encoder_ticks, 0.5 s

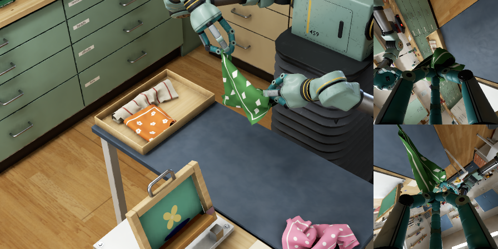R joints 90 33 -48 88 -102 111 98, 510 -77 350, 0 74 -68, -35 64 69, 0, tips 0 -10 144, 6 3 143, -5 4 143. L joints 79 39 -53 92 -85 93 121, 506 73 275, -10 -84 -53, -13 54 -83, 0, tips 0 11 145, 6 -4 142, -5 -4 142. Torso joints 301. Base. Camera 1591 826 1324, -53 -53 -66, -68 73 -5
3073,2428,1507,3047,883,3309,3158,0,0,-10,144,6,3,143,-5,4,143,2950,2496,1444,3089,1079,3103,3421,0,0,11,145,6,-4,142,-5,-4,142,301,0,0,2048

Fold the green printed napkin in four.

3146,2407,1464,3006,858,3376,3274,0,0,1,138,-7,-4,134,7,-4,134,2902,2501,1457,3094,1098,3072,3428,0,0,15,145,11,-6,143,-11,-6,143,301,0,0,2048
